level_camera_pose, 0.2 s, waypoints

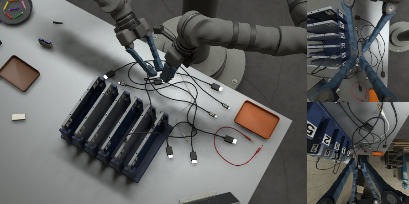R -26 1453 670, 48 55 -68, 66 29 70, 15. L 11 1433 644, -30 95 -11, 66 29 70, 8. Camera 2444, -2 93 36, 100 2 0
R493863418548555432566529570015 L503858411470595489566529570008

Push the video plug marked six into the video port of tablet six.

R495865415553549431565529570015 L503858411470595489566529570000
